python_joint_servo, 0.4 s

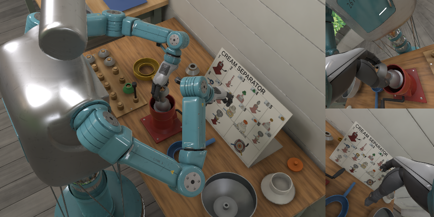R joints 45 36 -32 124 32 -102 45, 480 -207 290, 0 0 -100, 100 0 0, 96, tips 15 -12 123, 21 106 124, 4 106 125. L joints 71 13 -72 79 102 -94 -87, 390 9 218, -1 -1 -100, 87 49 -1, 49, tips 15 -15 124, 21 -79 125, 4 -79 125. Torso joints 343. Base. Camera -68 -804 1333, 30 53 -80, 86 -51 -1
right.servo_j([0.778, 0.636, -0.565, 2.173, 0.561, -1.789, 0.787])
right.gripper.move(0.096)
right.move_thumb(0.015, -0.012, 0.123)
right.move_index(0.021, 0.106, 0.124)
right.move_middle(0.004, 0.106, 0.125)
left.servo_j([1.240, 0.220, -1.263, 1.374, 1.777, -1.646, -1.511])
left.gripper.move(0.049)
left.move_thumb(0.015, -0.015, 0.124)
left.move_index(0.021, -0.079, 0.125)
left.move_middle(0.004, -0.079, 0.125)
torso.move(0.343)
base.move(0.000, 0.000, 0.000)

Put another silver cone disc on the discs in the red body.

right.servo_j([0.780, 0.636, -0.563, 2.174, 0.563, -1.791, 0.787])
left.servo_j([1.189, 0.203, -1.284, 1.239, 1.824, -1.625, -1.649])
left.gripper.move(0.048)
left.move_thumb(0.015, -0.016, 0.124)
left.move_middle(0.004, -0.078, 0.125)
torso.move(0.342)
